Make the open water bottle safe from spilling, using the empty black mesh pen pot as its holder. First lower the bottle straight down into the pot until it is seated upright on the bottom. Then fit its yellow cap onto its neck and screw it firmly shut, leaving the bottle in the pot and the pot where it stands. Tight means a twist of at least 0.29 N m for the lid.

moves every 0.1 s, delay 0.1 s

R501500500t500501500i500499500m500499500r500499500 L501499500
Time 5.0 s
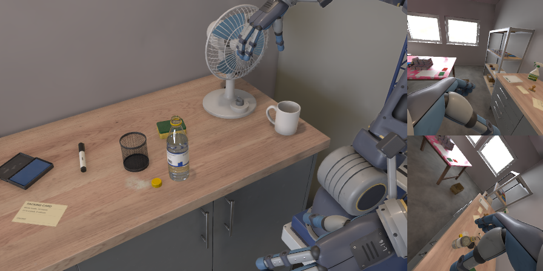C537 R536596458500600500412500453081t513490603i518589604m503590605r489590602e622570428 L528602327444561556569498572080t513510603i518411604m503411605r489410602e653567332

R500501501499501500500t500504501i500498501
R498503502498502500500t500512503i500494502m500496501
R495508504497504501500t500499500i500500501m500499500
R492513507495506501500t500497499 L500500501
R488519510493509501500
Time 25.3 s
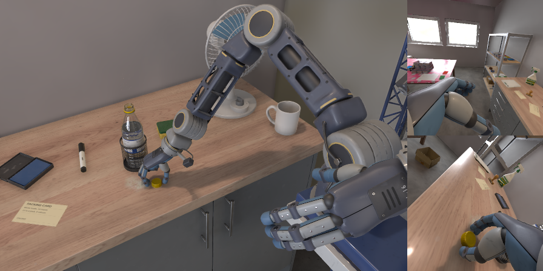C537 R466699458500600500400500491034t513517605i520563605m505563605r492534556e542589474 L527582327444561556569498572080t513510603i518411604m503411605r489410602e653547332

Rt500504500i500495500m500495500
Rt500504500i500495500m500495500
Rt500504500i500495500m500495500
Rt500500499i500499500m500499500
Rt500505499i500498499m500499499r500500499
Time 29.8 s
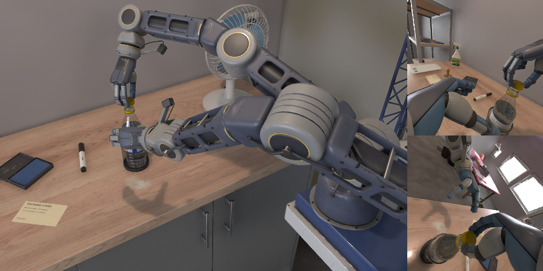C537 R448643483500600500463500407025t513520605i520559605m505558605r492536547e524602467 L453653457488551585599500513080t513510603i518411604m503411605r489410602e539588372

L492519525503503500500
L497513519502503500500
L499508511502502501500
L501502504
L502500501500500500500
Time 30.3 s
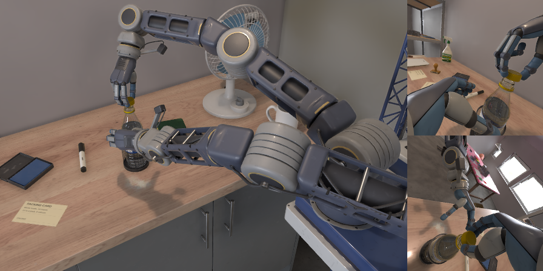C537 R448643483500600500463500407025t513520605i520559605m505558605r492536547e524601467 L449661468493547588600500508080t513510603i518411604m503411605r489410602e533608376

hold
hold
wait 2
L502498499
R502498498 L503497499
hold
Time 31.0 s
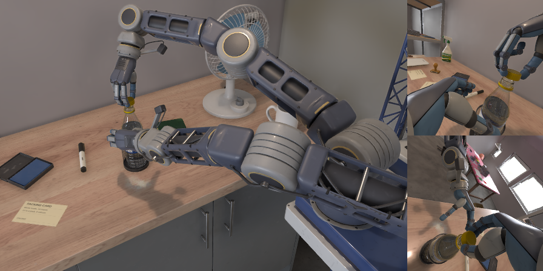C537 R448643483500600500463500407025t513520605i520559605m505558605r492536547e524601467 L449661468493547588600500508080t513510603i518411604m503411605r489410602e533608377

hold
R502499500
hold
L502499501t500498500i500501500m500501500r500502500
L501501504t500492502i500505501m500503500
L501504509t500499500i500501500m500502500
L500507515m500501500
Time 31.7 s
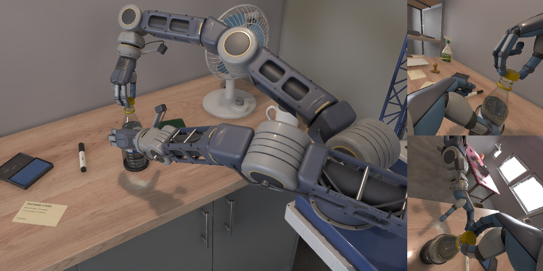C537 R448643482500600500463500407025t513520605i520559605m505558605r492536547e525601468 L449661469493547588600500508080t513508604i518413605m503412605r489412602e533609378

L500509519t500501500i500500501m500502500r500502500
L500510522
L499510520t500496501i500503501m500501500r500504500
L500507515t500490502i500506501m500501500
L501503509t500498500i500502500
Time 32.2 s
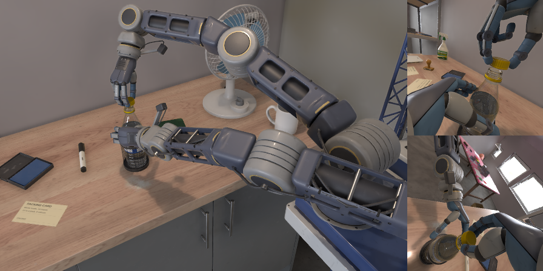C537 R448643482500600500463500407025t513520605i520559605m505558605r492536547e525601468 L448667479493547588600500508079t513507604i518415605m503414605r490414602e536621388

Lt500490501i500505501m500504500
L502500500t500501500i500499500m500501500
Lt500501499i500500499m500502500r500502500
Lt500501499i500502499m500505500r500505500
Lr500505500
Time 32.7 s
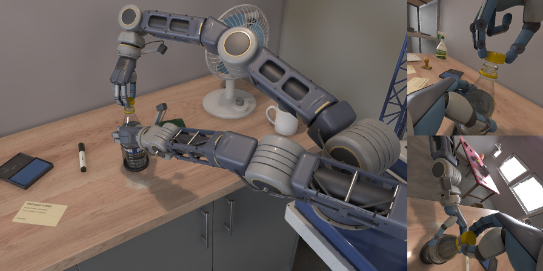C537 R448643482500600500463500407025t513520605i520559605m505558605r492536547e525601468 L448668482493547588600500508070t513501605i518419606m503416605r490417602e537625390

Lt500497500i500505500m500505500r500505500
Lt500496500i500505500m500501500r500505500
Li500505500r500505500
Lt500497500i500499500m500499500r500505500
Lt500499500i500499500r500505500
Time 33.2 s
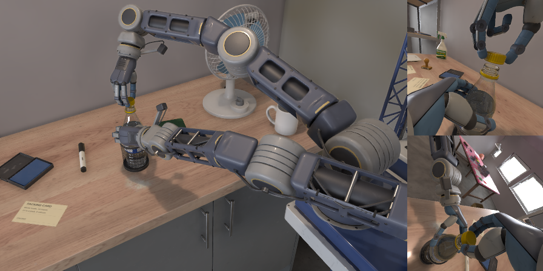C537 R448643482500600500463500407025t513520605i520559605m505558605r492536547e525601468 L448668482493547588600500508061t513497605i518424605m503421605r490425602e537625390

Lt500494500i500505500m500503500r500501500
Lt500484499i500511500m500506500r500502500
Lt501475498i500516500m500508500r500504500
L501499500
L501500500t501476497i499516499m500508499r500505500
